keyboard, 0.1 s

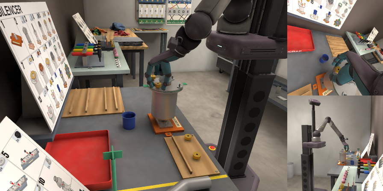R 57 270 664, 0 100 0, -83 0 56, 30, tips 15 25 124, 24 68 125, 7 72 126, -10 40 66, -21 39 59. Base. Camera 469, 1 42 91, 100 -2 0

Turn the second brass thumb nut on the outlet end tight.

> a1 f1 w11 x2
